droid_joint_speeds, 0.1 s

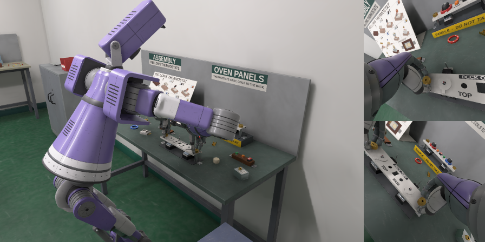R joints 96 60 -103 134 26 -59 72, 406 -134 872, 0 0 -100, 94 35 0, 33, tips 15 22 124, 24 70 125, 6 70 125, -10 41 66. L joints 86 36 -93 128 30 -111 123, 404 111 870, 0 0 -100, -82 -58 0, 32, tips 15 -23 124, 24 -70 126, 6 -70 125, -10 -40 65. Torso joints 446. Base. Camera -408 -996 1493, 60 71 -37, 77 -64 0

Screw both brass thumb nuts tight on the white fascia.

[0.00, 0.00, 0.00, 0.00, 0.00, 0.00, 0.00, 0.67, 0.000, 0.000, 0.000, -0.003, -0.014, -0.002, -0.008, -0.018, 0.000, 0.000, 0.000, 0.000, 0.00, 0.00, 0.00, 0.00, 0.00, 0.00, 0.00, 0.68, 0.001, -0.014, 0.000, 0.000, 0.024, 0.000, 0.005, 0.010, 0.000, 0.000, 0.000, 0.000, 0.000, 0.000, 0.000, 0.00]
